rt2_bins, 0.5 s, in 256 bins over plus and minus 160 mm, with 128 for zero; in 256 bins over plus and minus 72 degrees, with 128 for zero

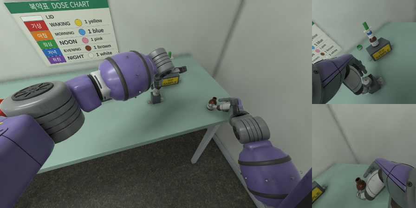R 464 -387 903, 79 21 -57, 26 -97 0, 28, tips 15 17 124, 15 77 125, 6 44 74, -10 40 66. L 600 -145 923, 0 0 -100, -100 0 0, 34, tips 15 -22 125, 24 -71 125, 6 -71 125, -10 -40 66. Base. Head -16 47. Camera 160 -22 1321, 65 -19 -73, -28 -96 0

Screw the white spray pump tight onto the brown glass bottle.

0 136 130 116 128 128 128 179 128 128 128 128 128 128 128 128 128 128 128 128 128 128 123 128 128 128 164 128 128 128 128 128 128 128 128 128 128 128 128 128 128 128 128 128
